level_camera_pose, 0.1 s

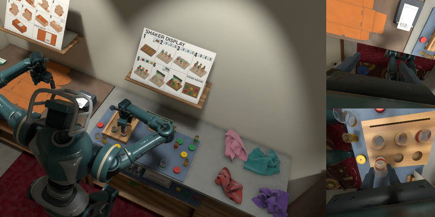R -62 1442 1020, 0 100 0, 25 0 97, 34. L -527 1264 1138, 0 100 0, 92 0 -39, 110. Base. Camera 1566, 9 77 63, 99 -12 0
R485861505500600500525500597034 L368816535500600500592500461110 B500500500

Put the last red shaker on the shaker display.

R485861505500600500525500597027
